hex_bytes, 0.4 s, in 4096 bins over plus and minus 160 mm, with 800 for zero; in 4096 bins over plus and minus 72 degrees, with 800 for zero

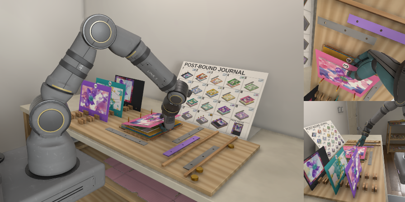R 58 353 950, -35 29 89, 17 95 -24, 13, tips 13 27 105, 18 53 105, 4 52 105. Base. Camera 1254, 1 28 96, 100 -5 0

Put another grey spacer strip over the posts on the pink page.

86D7AC6E8800800800D84800800800800800800800800800800800800
